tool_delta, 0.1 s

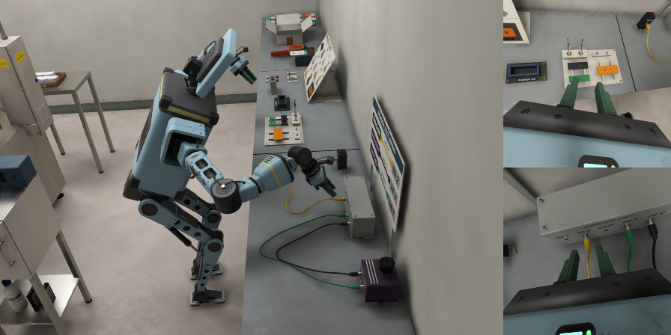R 221 1068 1353, 59 81 -2, -4 1 -100, 32. L -73 909 2097, 64 74 -23, -35 0 -94, 32. Base. Camera 1163, -5 57 82, 100 9 0

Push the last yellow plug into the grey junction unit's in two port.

R501500454500500500500 L500500500 B500500500
